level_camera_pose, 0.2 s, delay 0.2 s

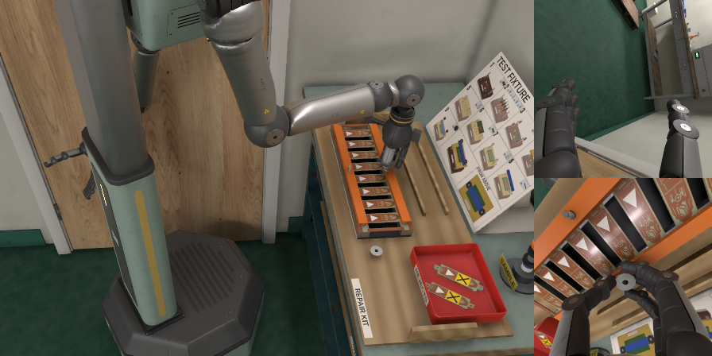R 355 992 1040, 0 100 -1, 48 1 88, 22, tips 0 -17 145, 23 7 144, 0 22 147, -23 8 144. L -564 1190 1151, -64 47 -61, -63 -77 7, 126, tips 0 76 145, 23 -74 147, 0 -74 147, -23 -74 147. Base. Camera 1845, 2 71 70, 100 -3 0
R589748510500600499548501588022t500500500i500500500m500500500r500500500 L359798538436547439437423507126t500500500i500500500m500500500r500500500 B500500500

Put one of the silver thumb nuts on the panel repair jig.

R588748510500600499599500512007t500509497m500482495r500501500 L359797538
